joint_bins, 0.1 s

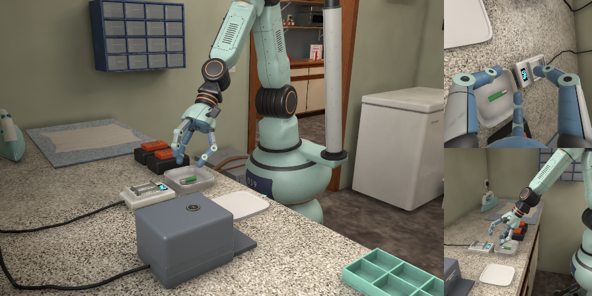R joints -17 0 132 68 3 -9, 440 158 94, 57 26 -78, 66 -71 25, 60, tips 0 -39 146, 33 19 147, -33 19 147. Torso joints 237. Camera 883 924 399, -56 -77 -30, -81 59 0

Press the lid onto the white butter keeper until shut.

128 130 123 110 140 133 142 128 126 128 130 129 128 126 129 128 128
